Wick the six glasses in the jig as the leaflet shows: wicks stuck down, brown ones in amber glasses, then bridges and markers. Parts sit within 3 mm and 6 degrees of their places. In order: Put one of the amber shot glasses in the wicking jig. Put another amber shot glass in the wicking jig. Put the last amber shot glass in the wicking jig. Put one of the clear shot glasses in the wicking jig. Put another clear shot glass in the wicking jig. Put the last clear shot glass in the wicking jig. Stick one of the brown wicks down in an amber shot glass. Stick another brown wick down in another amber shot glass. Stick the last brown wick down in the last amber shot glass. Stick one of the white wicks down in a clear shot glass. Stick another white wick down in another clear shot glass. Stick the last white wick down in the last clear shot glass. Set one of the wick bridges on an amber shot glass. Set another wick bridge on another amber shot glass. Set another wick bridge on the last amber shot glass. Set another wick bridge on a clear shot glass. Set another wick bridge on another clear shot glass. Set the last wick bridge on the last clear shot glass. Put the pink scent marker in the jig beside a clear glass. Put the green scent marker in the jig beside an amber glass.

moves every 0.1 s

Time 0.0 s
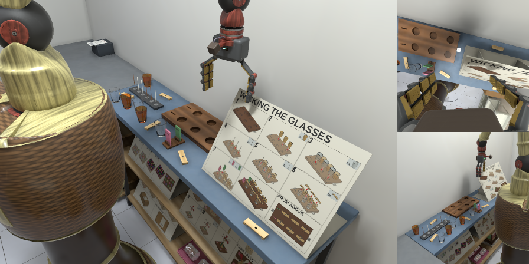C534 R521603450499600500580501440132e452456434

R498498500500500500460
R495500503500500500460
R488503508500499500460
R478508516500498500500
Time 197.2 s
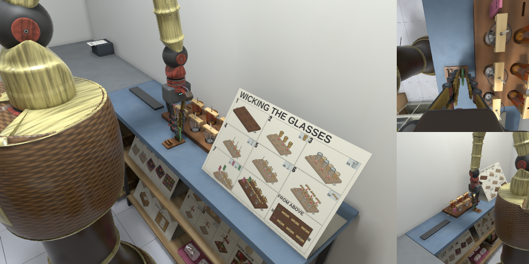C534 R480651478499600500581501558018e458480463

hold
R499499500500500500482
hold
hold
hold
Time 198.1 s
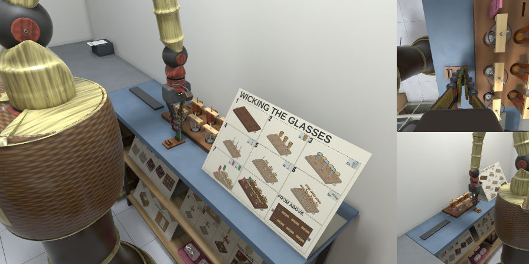C534 R480651478499600500581501558005e458480463

hold
hold
R499494499
R499485499
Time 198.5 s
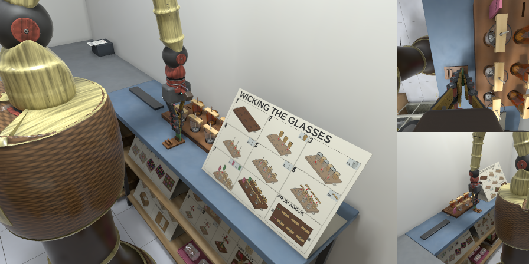C534 R480651478499600500581501558004e458480463

R500473502
R501461508
R503458520
R504463534
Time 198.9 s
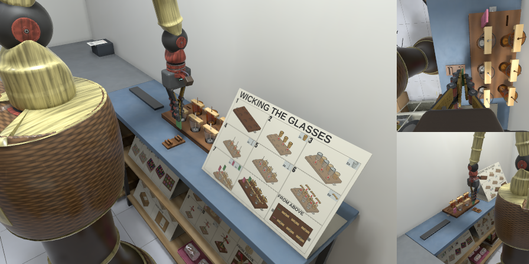C534 R481637482500600500581500558004e450469460

R506472546500499500500
R508480552
R508485552500499501500
R508486552501499501500
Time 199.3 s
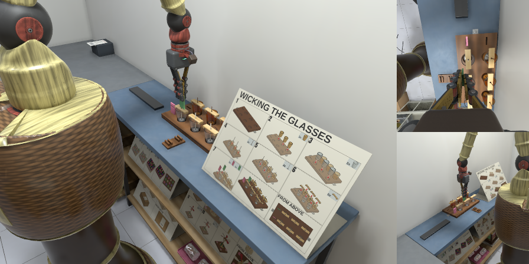C534 R484629500500600499581501559004e446467467

R508487552
R507489552501499500500
R507498549
R507513544501499500500
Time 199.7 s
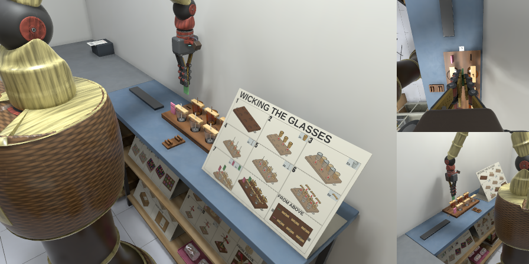C534 R487624523499600498580501560004e446472477

R505529533
R503541521
R502542510
R500535502
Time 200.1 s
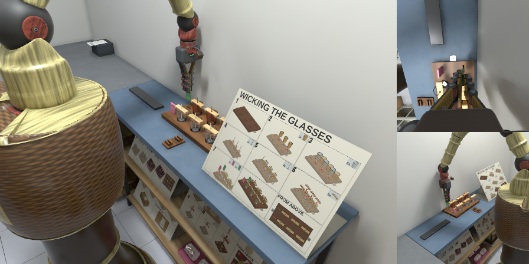C534 R489640536499600498579502561004e451485488

R500523499
R500513498501500499500
R500506498
hold
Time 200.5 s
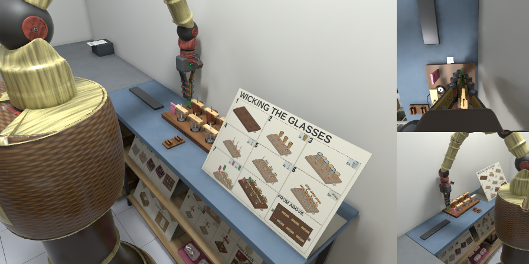C534 R489647536500600499579501561004e452490490

hold
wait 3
R500498498
R500498497
hold
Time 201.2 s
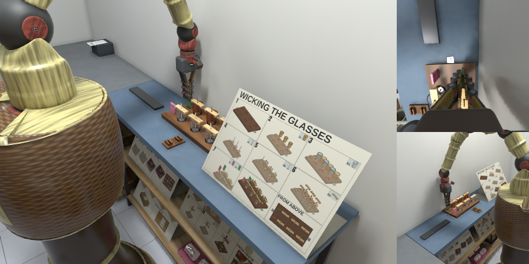C534 R489648536500600499579501561004e452490490

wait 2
R500499500
R500500500
R500501499
R500501498
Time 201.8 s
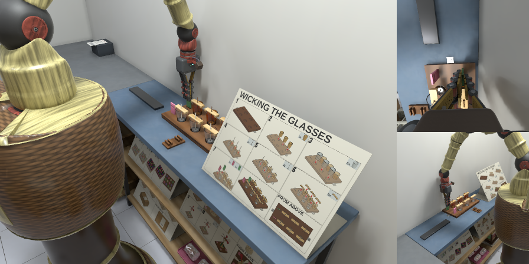C534 R489648536500600499579501561004e453491491

R500501498
R500501499
hold
hold
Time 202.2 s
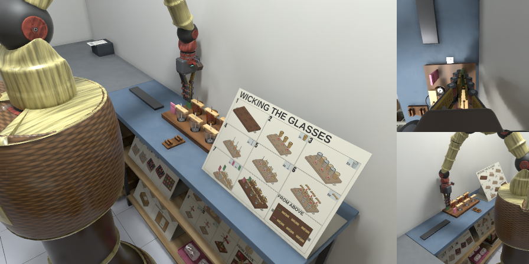C534 R489649536500600499579501561004e453491491

hold
R499502499
R499504499
R500505498
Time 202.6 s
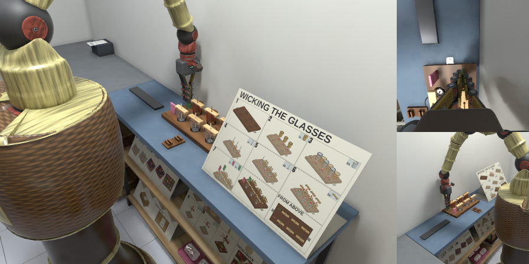C534 R489651536500600499579501561004e453492491

R500502499500500500510
R500500498500500500503
hold
hold
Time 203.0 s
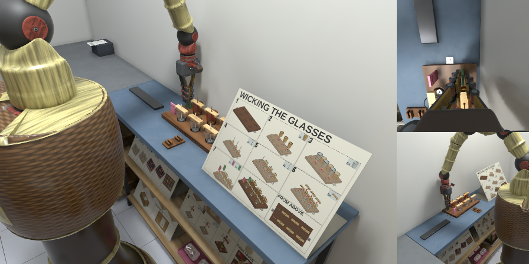C534 R489651536500600499579501561010e453493492

hold
hold
R500499500500500500514
hold
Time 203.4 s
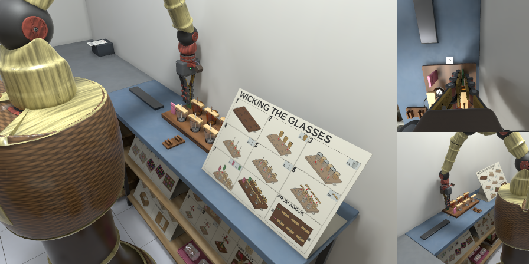C534 R489652536500600499579501561008e453493492

R500498499
hold
hold
hold
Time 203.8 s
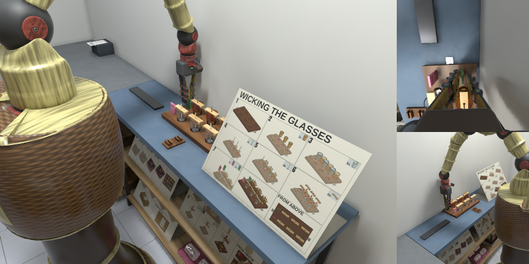C534 R489651536500600499579501561022e453493492

hold
hold
hold
hold
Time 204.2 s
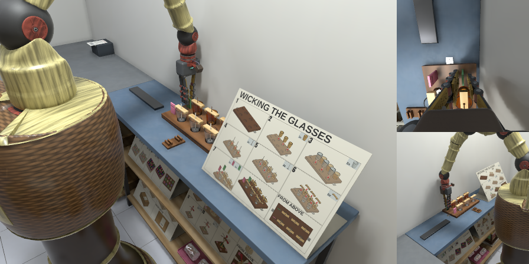C534 R489651536500600499579501561022e453493492

hold
hold
R500489499
R499479498
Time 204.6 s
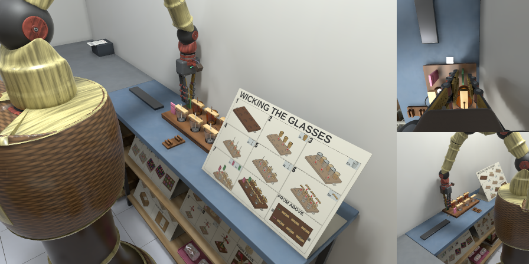C534 R489649536500600499579501561022e453492491

R497464495
R492456489500500500540
R486453481500500500540
R478458472500500501540
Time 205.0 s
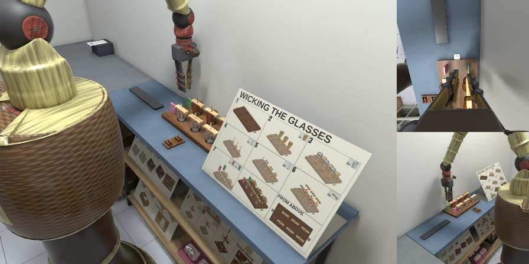C534 R486634532500600500579500561022e447478484

R473465466500500501540
R471469463500500501540
R470473462499500501540
R471475463499500501540
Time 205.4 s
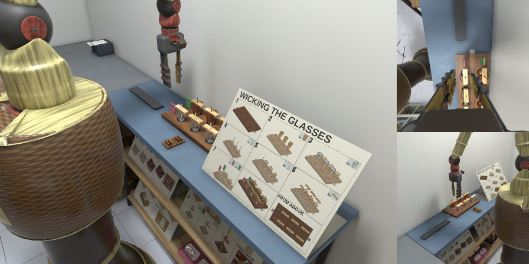C534 R472619515500600500579500561043e437464471

R476481469499500500540
R483485477499500500540
R489490486499500501540
R494494492499500501540
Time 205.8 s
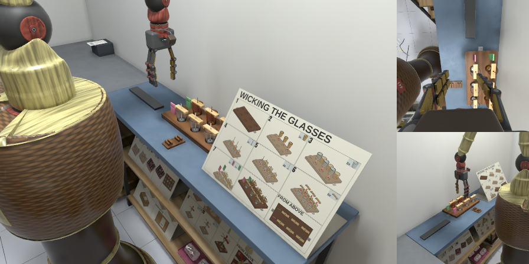C534 R466614508500600500579500561074e430457463

R498497496499500501540
R499498498500500501540
R500499499500500500540
R500499498
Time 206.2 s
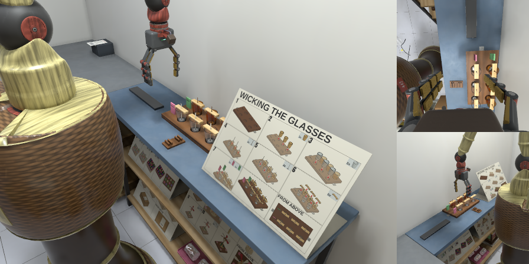C534 R466614507500600499579501561114e430456462

hold
hold
hold
hold
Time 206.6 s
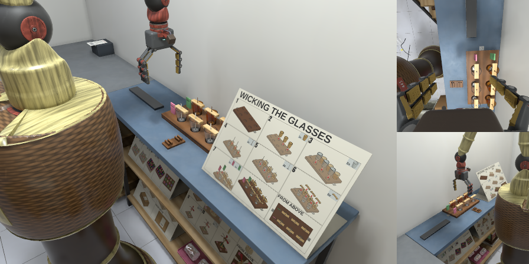C534 R465614507500600499579501561132e430456462

hold
hold
hold
hold
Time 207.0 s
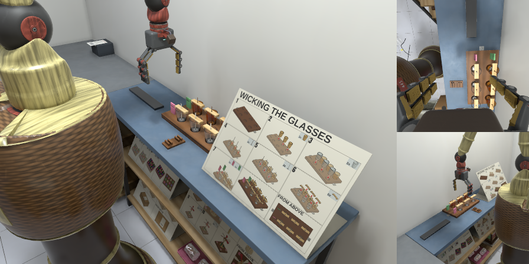C534 R465614507500600499579501561132e430456462

hold
hold
hold
hold
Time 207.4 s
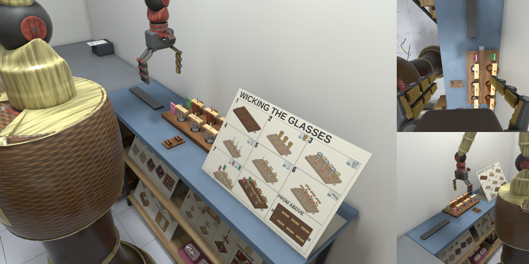C534 R465614507500600499579501561132e430456462

done
